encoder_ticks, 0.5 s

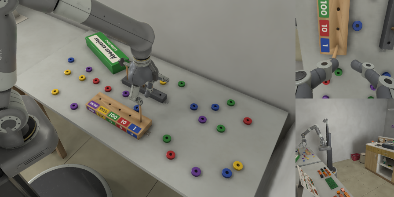R joints 8 14 -13 113 -13 63 -55, 503 -157 167, 0 0 -100, 97 25 0, 24, tips 0 -24 176, 30 125 157, 0 23 178, -30 125 157. Torso joints 695. Base. Camera 94 -692 880, 43 53 -73, 77 -64 -2
2135,2209,1895,3332,1903,2761,1424,24,0,-24,176,30,125,157,0,23,178,-30,125,157,695,0,0,2048

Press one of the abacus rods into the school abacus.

2138,2229,1897,3339,1918,2730,1430,24,0,-25,176,30,124,158,0,23,178,-30,124,158,694,0,0,2048
